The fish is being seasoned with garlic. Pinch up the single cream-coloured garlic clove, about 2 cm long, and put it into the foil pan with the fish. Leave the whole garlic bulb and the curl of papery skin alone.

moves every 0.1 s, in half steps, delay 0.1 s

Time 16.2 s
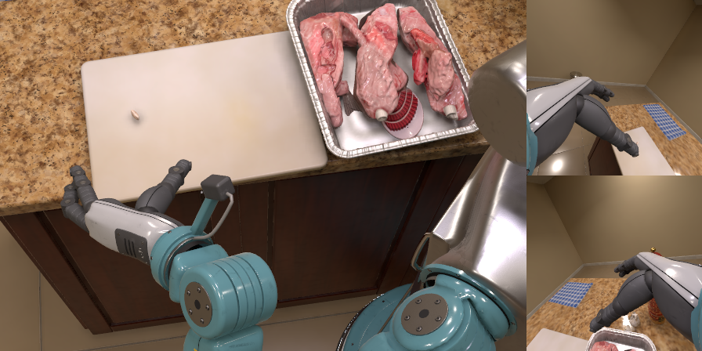C564 R557696467416554493489495599096t515488623i521606624m504606625e672675441 L464693345495551586599495509096t515512623i521394624m504394625e492723258

hold
Lm500502500
Li498500500m500519499
Li496500500m500544485
Li495500500m501555462
Lm502541456
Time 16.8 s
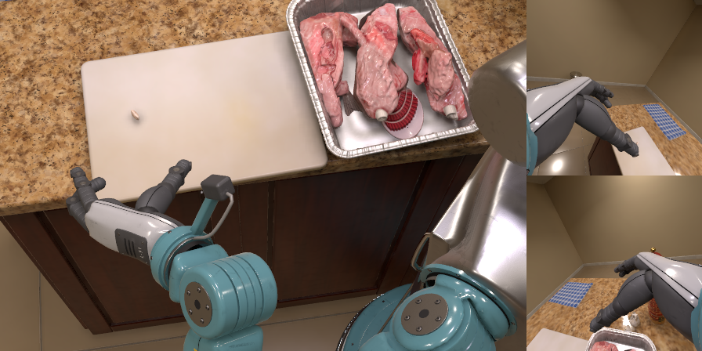C564 R557696467416554494489495599096t515488623i521606624m504606625e672675441 L464693345495551586599495509086t515512623i518395624m504428617e492723258

Li498500500m502518469
Lm501504487
Lm500501494
Li499501500m500500495
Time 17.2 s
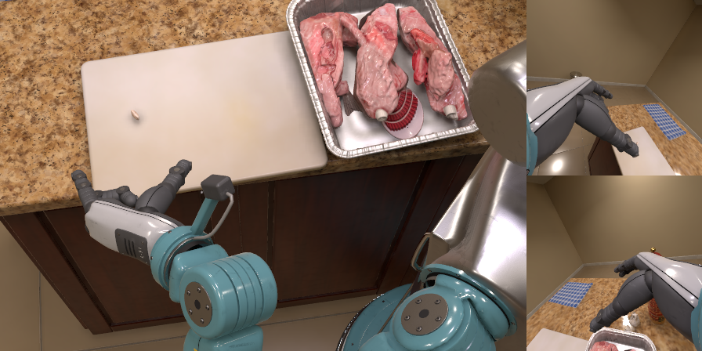C564 R557696467416554494489495599096t515488623i521606624m504606625e672675441 L464693345495551586599495509072t515512623i516395624m506456579e492723258

L500512512500498500500t500494501i499506501
L497530529497492499500t500489501i500511501
L492550548496488500500t500488501i500514501
L488564561496484500500t500487500i500513500
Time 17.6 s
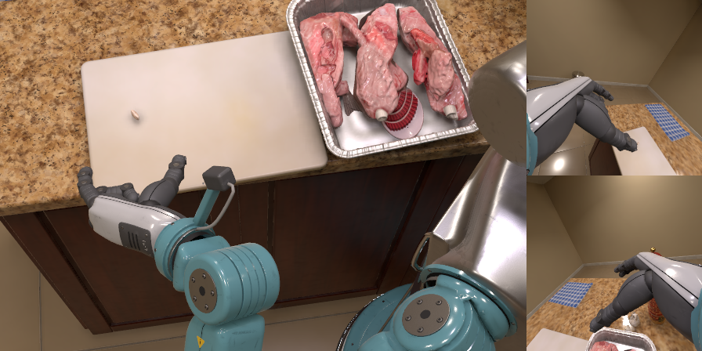C564 R557696467416554494489495599096t515488623i521606624m504606625e672675441 L463697349492552585599495513059t515504624i515404625m506456574e491723259

L488572570495482498500t500488500i500513500
L488574575495482498500t500487500i500512500
L491578575496482500500t500487500i500512500
L494582572494482501500t500489500i500505500
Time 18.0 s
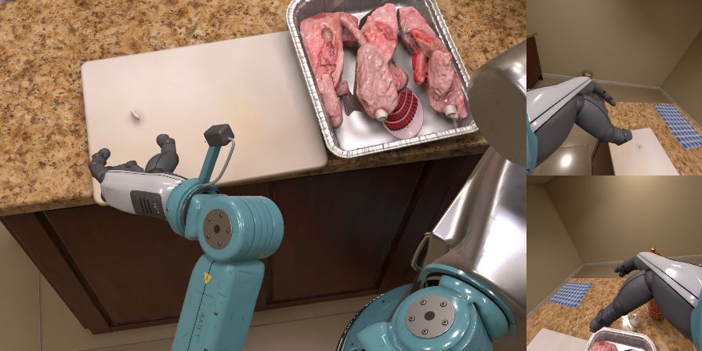C564 R557696467416554494489495599096t515488623i521606624m504606625e672675441 L460712364482555581597495525036t515489624i515420625m506456574e483730273

L495584571493482499500t500497500i500505500
L497584570495480498500t500494499i501509499m500500499
L495584571496480500500t500501500i500502500m500500501
L493584570494482501500t500496500i500504500m500500501
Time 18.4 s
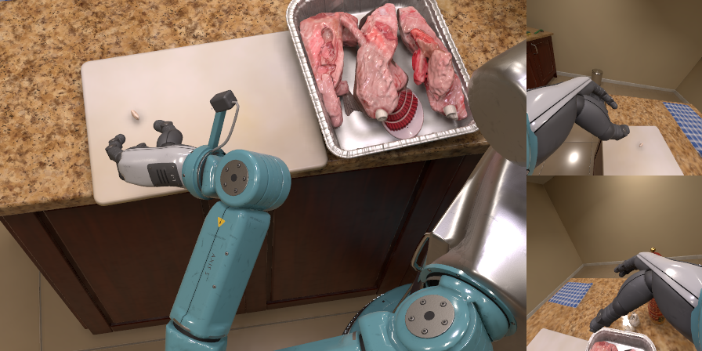C564 R557696467416554494489495599096t515488623i521606624m504606625e672675441 L459731379471559576592496538023t515481624i516429625m506456574e480740291

L492584568493482499500t501485497i501513497m500500498e509534575
L491584567495480498500t500499500i500498500m500500499e512532573
L491584567496482500500m500500501e518532570
L492584564496482500500m500500501e523530567
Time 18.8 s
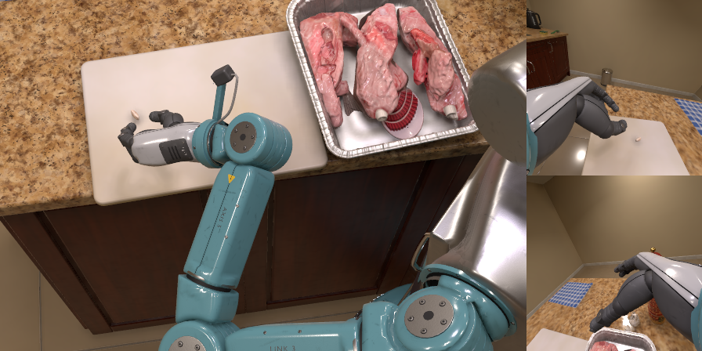C564 R557696467416554494489495599096t515488623i521606624m504606625e672675441 L456749393461562568586497551015t516474623i516433624m506456573e482748307

L490576553496484500500m500500501
L491566541496486500500
L493552529496490500500
L494538519497494499500
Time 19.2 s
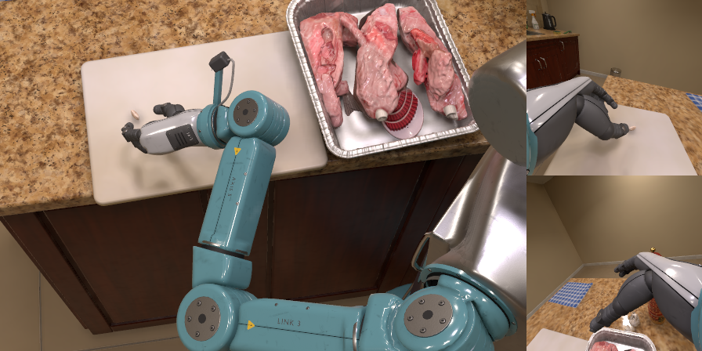C564 R557696467416554494489495599096t515488623i521606624m504606625e672675441 L454764404454564561580500560023t515480624i516427625m506457574e487754320

L496522509500496500500
L499510503
hold
hold
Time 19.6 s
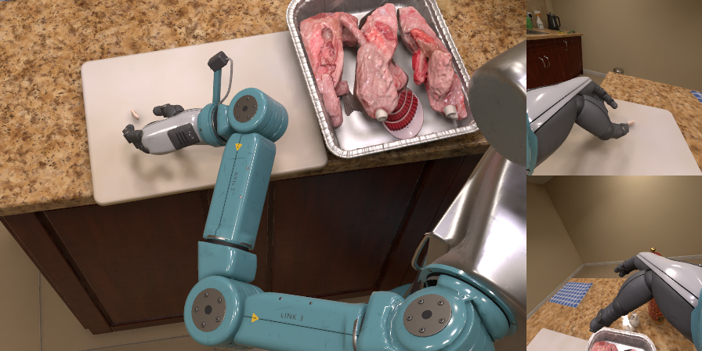C564 R557696467416554494489495599096t515488623i521606624m504606625e672675441 L454769405452565560578500562023t515480624i516427625m506457574e489756323

L498500501t500499500
L491510509t500495500i500504500
L485522519
L482528526t500495500i500504500
L482528526t500496500i500504500
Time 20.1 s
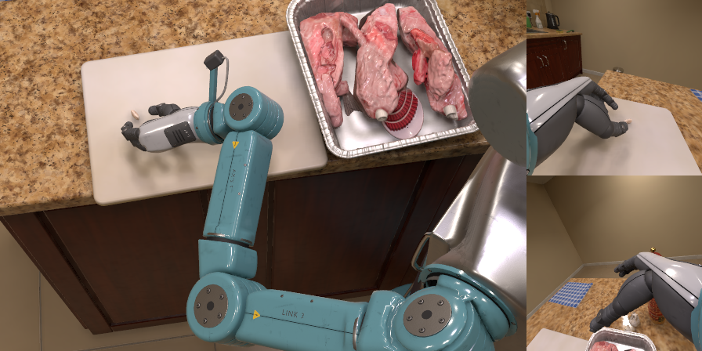C564 R557696467416554494489495599096t515488623i521606624m504606625e672675441 L451772408452565560578500562017t515475624i516430625m506457574e490756325

L485524522499500498500t500497500i500504500e502496517
L488518516t500497500i500504500
L494510510t500496500i500504500
L499504503i500504500
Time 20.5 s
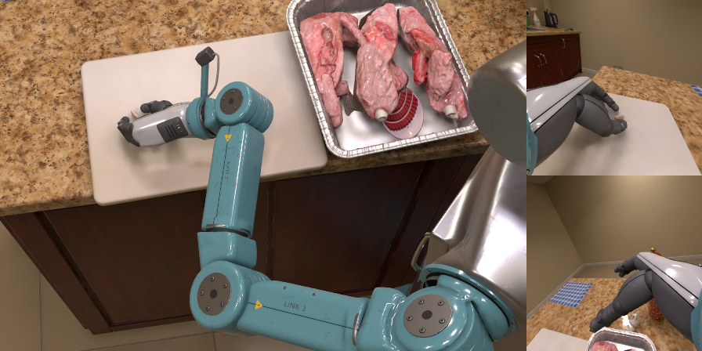C564 R557696467416554494489495599096t515488623i521606624m504606625e672675441 L448776412453565559578500562012t515472624i516434625m506457574e491756328

Lt500496500i500504500
Lt500496500i500504500
Lt500496500i500505500
Lt500496500i500505500
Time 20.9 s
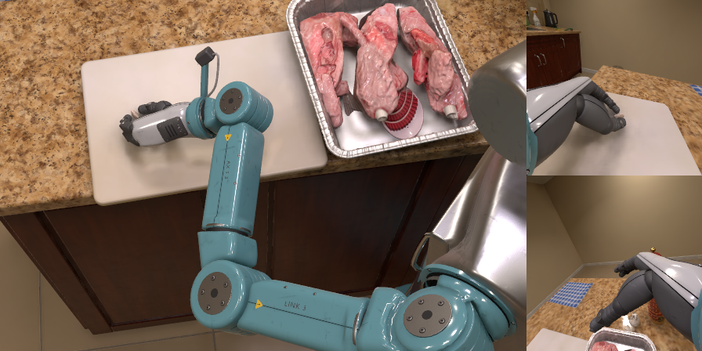C564 R557696467416554494489495599096t515488623i521606624m504606625e672675441 L448776413453565559578500562005t516468624i516438625m506457574e491756329

Lt499496500i500505500
Lt499496500i500505500
L500494500t500496500i501505500
L502486499500502500500t500498499i500503499m500500499
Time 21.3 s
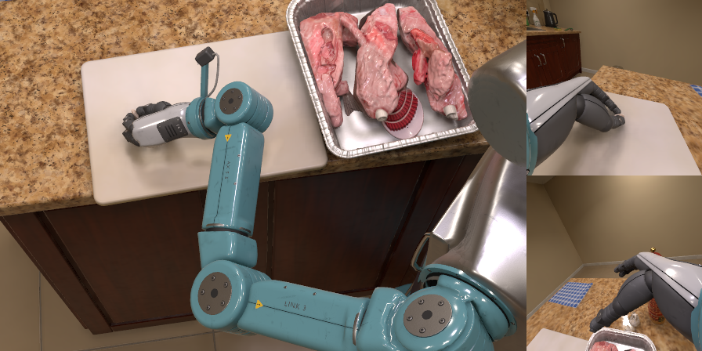C564 R557696467416554494489495599096t515488623i521606624m504606625e672675441 L448776413453565559578500562000t515463625i516444626m506457574e491756329

L511476499498508501500m500500498
L523470496498516501500m500500497
L534470495498526501500t501498499
L538476495496534502500m500500498
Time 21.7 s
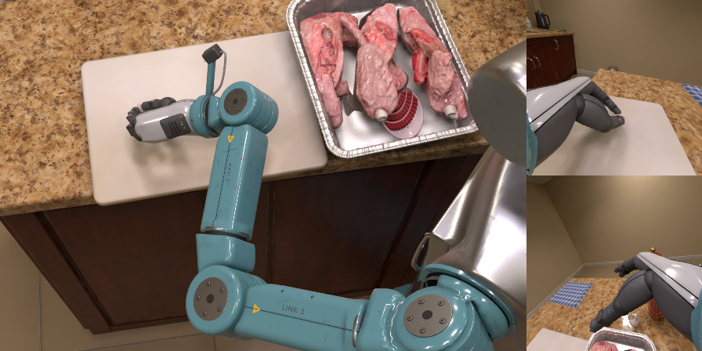C564 R557696467416554493489495599096t515488623i521606624m504606625e672675441 L452771412458566563583501555000t515463624i516444626m506456572e489755327

L540480494496538502500e483490452
L540486494496536502500e484488454
L528492496498522501500
L511498499500508500500
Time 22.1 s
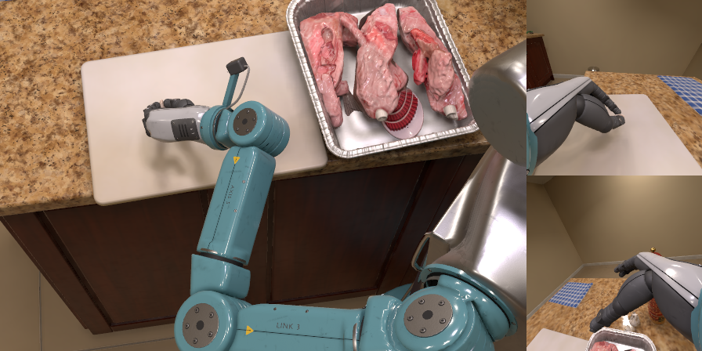C564 R557696467416554494489495599096t515488623i521606624m504606625e672675441 L461767411473567570594503533000t515463624i516444626m506456571e486753317

L501500502500502500500
hold
L500498500500502500500
L511494499500510500500
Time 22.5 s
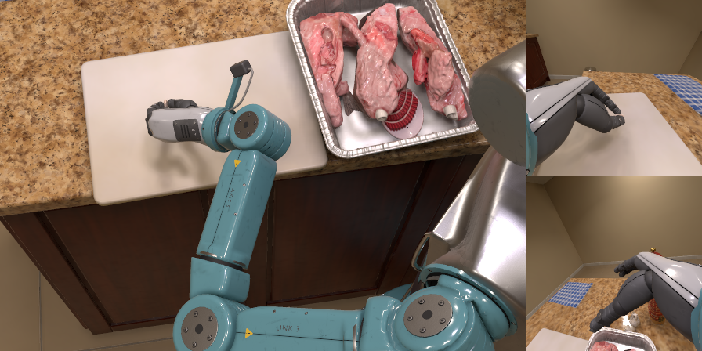C564 R557696467416554493489495599096t515488623i521606624m504606625e672675441 L462767411475567570595503531000t515463624i516444626m506456571e486753316

L521490497498520501500
L532488496496528502500
L538488495496534502500
L543490495496538502500
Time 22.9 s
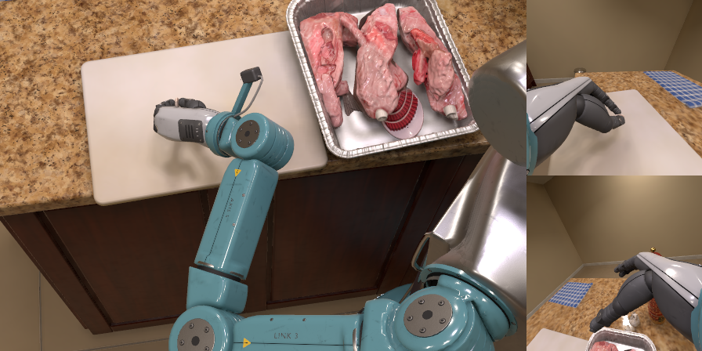C564 R557696467416554494489495599096t515488623i521606624m504606625e672675441 L467765411486568572599505515000t515463624i516444626m506456571e485752312

L543490495496538502500e488482461
L544490497496538502500e488480466
L544492497496538502500e490480469
L542492498496536502500
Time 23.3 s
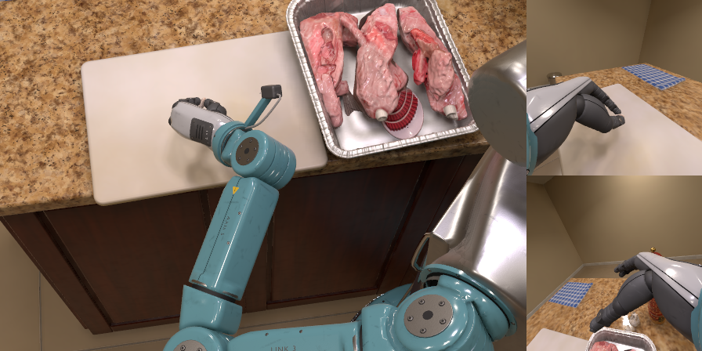C564 R557696467416554493489495599096t515488623i521606624m504606625e672675441 L477763410505570572599507487000t515463624i516444626m506456571e483749304

L542492498496536502500
L544492497496538502500
L544492497496538502500
L544494497496536502500
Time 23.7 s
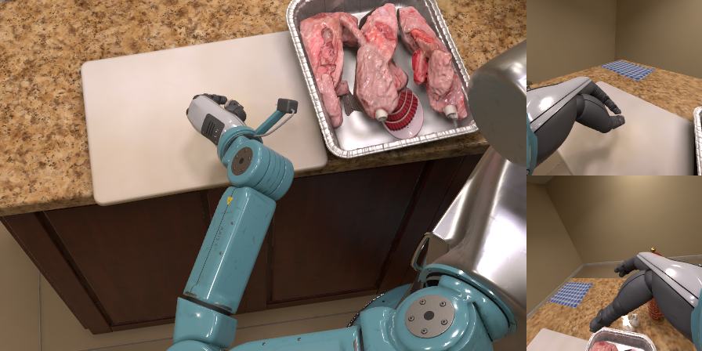C564 R557696467416554494489495599096t515488623i521606624m504606625e672675441 L487762409522572566592508461000t515463624i516444626m506456571e481746299

L545494498496536502500
L545496498496538502500e491474491
L545496498496538502500
L545496498496538500500
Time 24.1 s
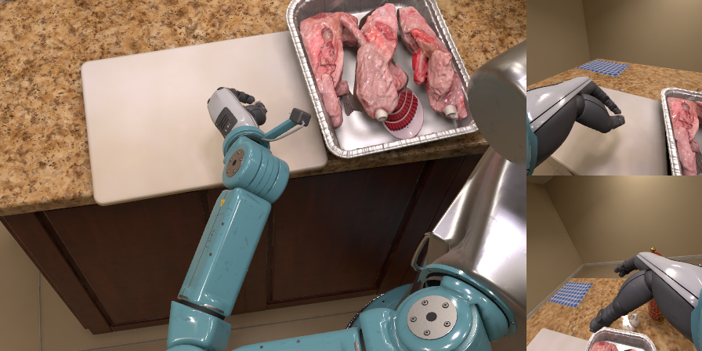C564 R557696467416554494489495599096t515488623i521606624m504606625e672675441 L498761408538574556578508437000t515463624i516444626m506456571e480741296

L545496498496538500500
L545496498496538502500
L546496500496536502500
L546498500496536502500
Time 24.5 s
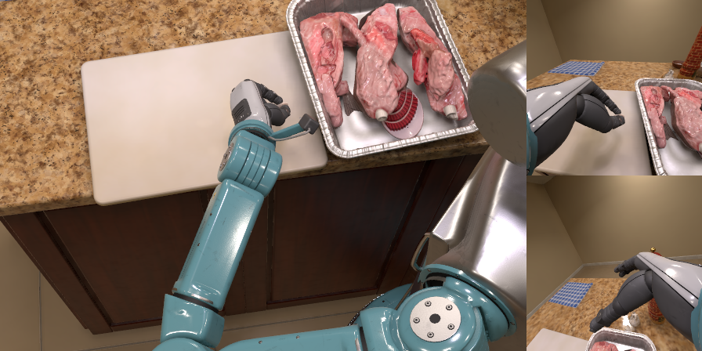C564 R557696467416554494489495599096t515488623i521606624m504606625e672675441 L508760408550576542557507418000t515463624i516444626m506456571e478737297

L546498500496538502500
L546498500496538502500
L547500499496536502500e496486527
L547502499496536502500
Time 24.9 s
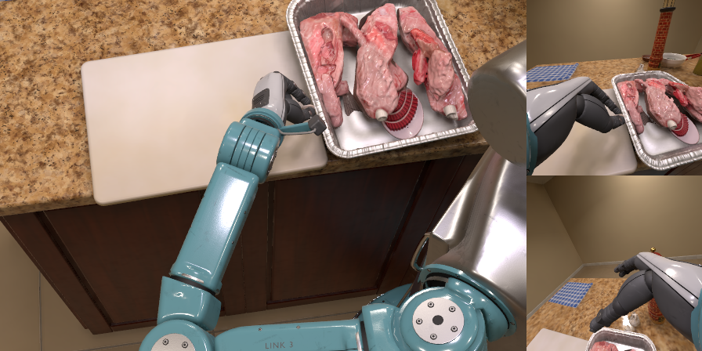C564 R557696467416554494489495599096t515488623i521606624m504606625e672675441 L518759407558578525533505406000t515463624i516444626m506456571e477734302

L547504499496538502500
L547506499496538502500
L547508499496538502500
L547512499496538502500
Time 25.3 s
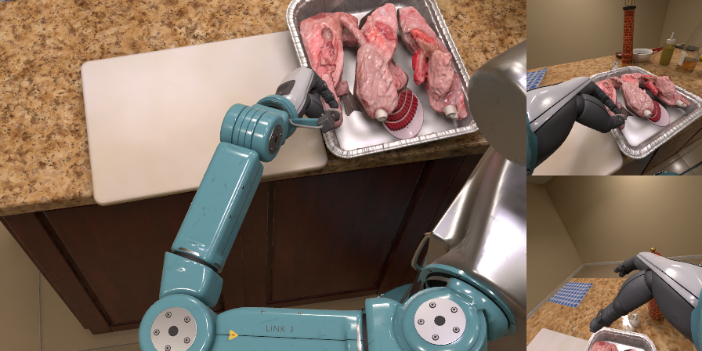C564 R557696467416554494489495599096t515488623i521606624m504606625e672675441 L528761406561579506506503400000t515463624i516444626m506456571e477733309

L546518500496536502500
L541530500496528502500
L536542499499520503500
L524552498498512501500
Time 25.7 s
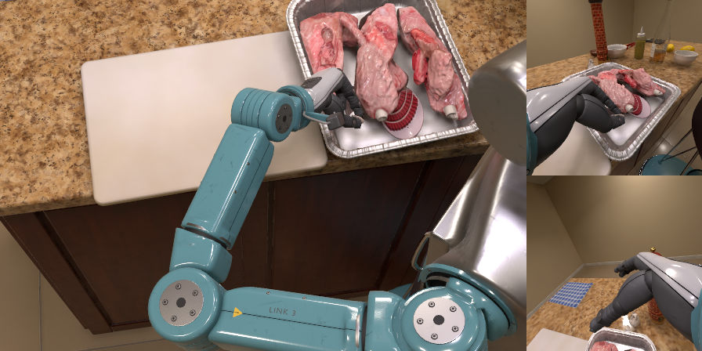C564 R557696467416554494489495599096t515488623i521606624m504606625e672675441 L537764406560580491484501401000t515463624i516444626m506456571e479736318

L509556500e509522504
L501548502500500500500
L500534500
L500518500
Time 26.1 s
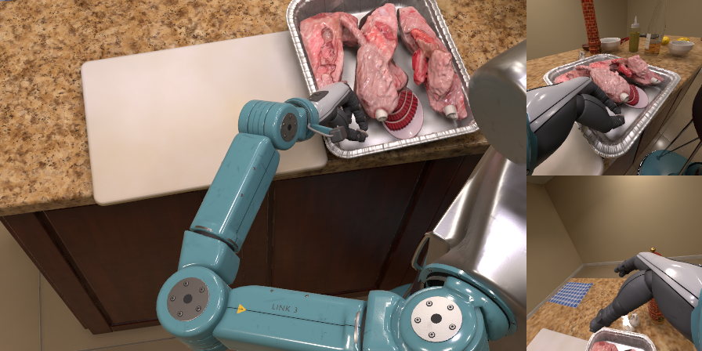C564 R557696467416554494489495599096t515488623i521606624m504606625e672675441 L540775405559580487479500402000t515463624i516444626m506456571e481741320

L500506500
hold
hold
L500498500t500499500i500501500
L500496500t499500500i500501500
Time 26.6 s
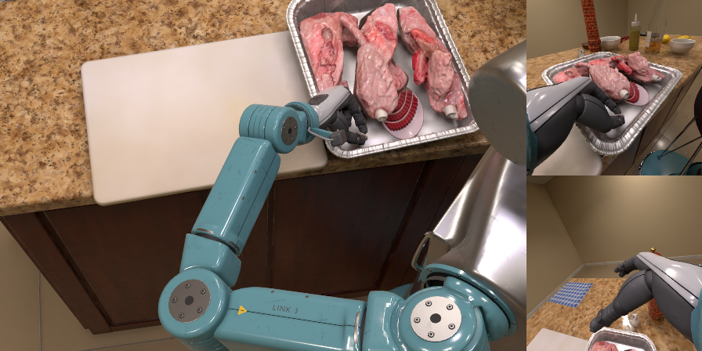C564 R557696467416554494489495599096t515488623i521606624m504606625e672675441 L540778405559580488479500402000t515463624i516444626m506456571e481743320

L500494500t500501500i500499500
L499492498t500502500i500498500
L497478499t501503500i500497500
L496460502t500503500i499497500
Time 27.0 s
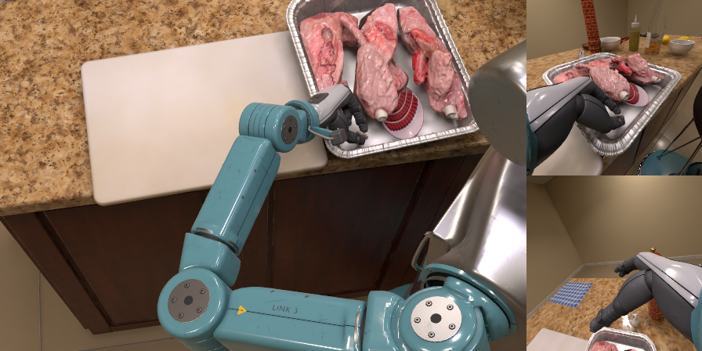C564 R557696467416554494489495599096t515488623i521606624m504606625e672675441 L540776405559580487479500402000t515465624i516443626m506456571e481742320

L493436504t500504500i499494500m500500502
L486418503
L472406506m500500502
L458402511m500500502e490446510
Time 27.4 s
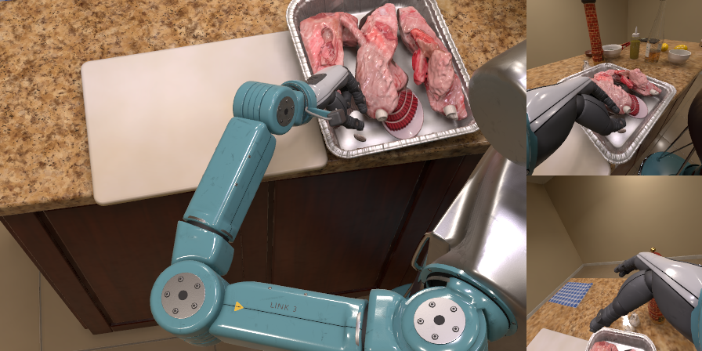C564 R557696467416554494489495599096t515488623i521606624m504606625e672675441 L537761406559580488479500402007t515469624i515438626m506456573e480736321

L445408516e492446514
L439420517
L442440515
L452458512
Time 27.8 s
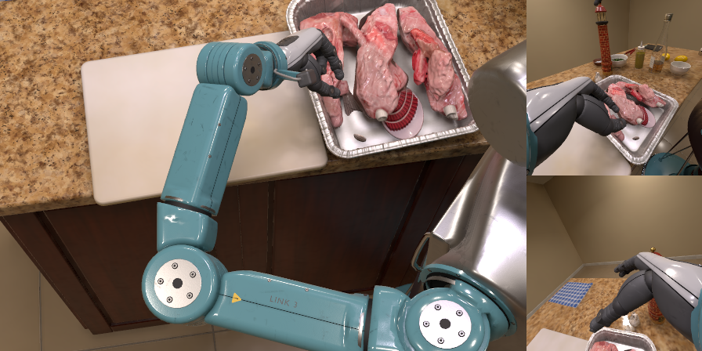C564 R557696467416554494489495599096t515488623i521606624m504606625e672675441 L525743409559580488479500402008t515469624i515437626m506456574e478726323

L473480508
L490494503
hold
hold
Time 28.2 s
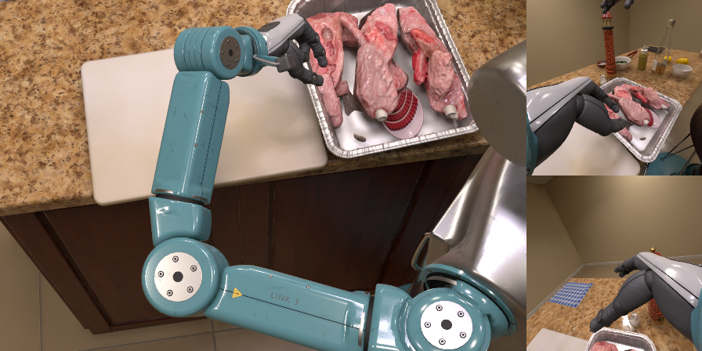C564 R557696467416554494489495599096t515488623i521606624m504606625e672675441 L521739410559580487479500402008t515469624i515437626m506456574e478723325

hold
hold
hold
hold
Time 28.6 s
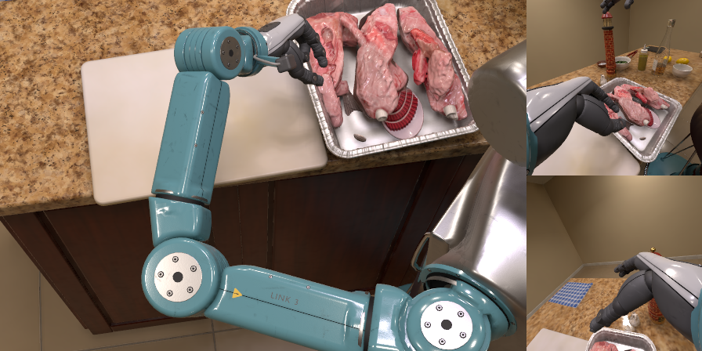C564 R557696467416554494489495599096t515488623i521606624m504606625e672675441 L521739410559580488479500402008t515469624i515437626m506456574e478723325

hold
hold
hold
hold
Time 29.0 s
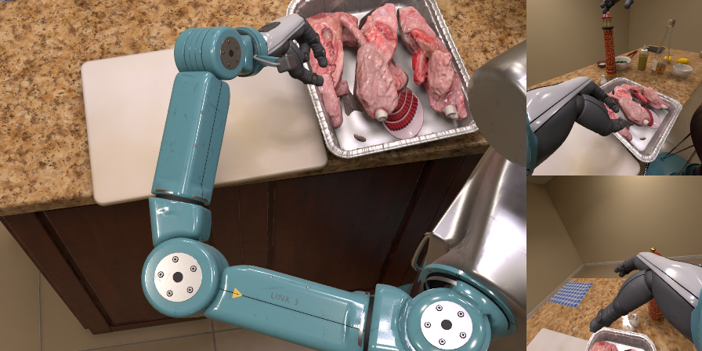C564 R557696467416554494489495599096t515488623i521606624m504606625e672675441 L521739410559580488479500402008t515469624i515437626m506456574e478723325

done
